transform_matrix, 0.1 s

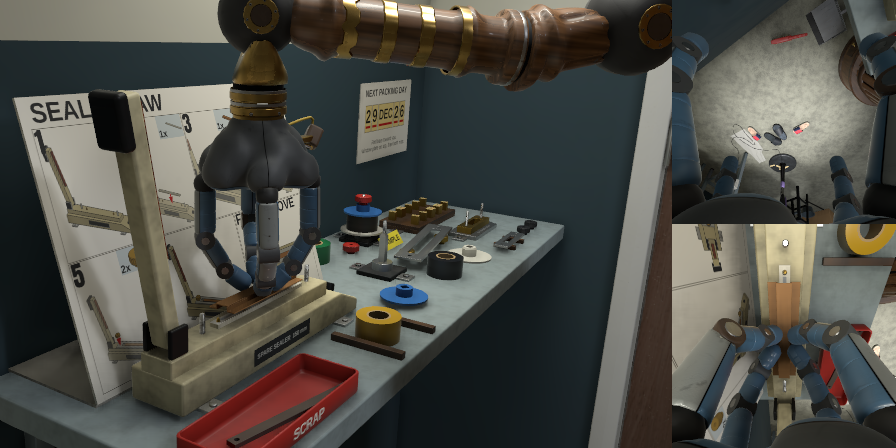R 567 -5 93, -1 -3 -100, -53 85 -2, 14, tips 0 -16 177, 17 2 178, 2 18 177, -17 -2 177. L 679 409 285, 0 0 -100, 0 -100 0, 195, tips 0 110 179, 110 0 179, 0 -110 179, -110 0 179. Base. Camera 270 694 365, 28 -92 -26, -95 -30 5
right matrix: -0.848 -0.531 -0.006 0.567 -0.530 0.847 -0.028 -0.005 0.020 -0.020 -1.000 0.093; gripper: 0.014; thumb: 0.000 -0.016 0.177; index: 0.017 0.002 0.178; middle: 0.002 0.018 0.177; ring: -0.017 -0.002 0.177
left matrix: 1.000 0.000 -0.002 0.679 0.000 -1.000 -0.001 0.409 -0.002 0.001 -1.000 0.285; gripper: 0.195; thumb: 0.000 0.110 0.179; index: 0.110 0.000 0.179; middle: 0.000 -0.110 0.179; ring: -0.110 0.000 0.179
base: 0.000 0.000 0.000

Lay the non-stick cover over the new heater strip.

right matrix: -0.847 -0.531 -0.007 0.566 -0.530 0.847 -0.028 -0.005 0.021 -0.020 -1.000 0.091; gripper: 0.000; thumb: 0.000 -0.013 0.176; index: 0.012 0.000 0.175; middle: 0.000 0.013 0.175; ring: -0.011 0.000 0.174
left matrix: 1.000 0.000 -0.002 0.679 0.000 -1.000 0.000 0.409 -0.002 0.000 -1.000 0.284
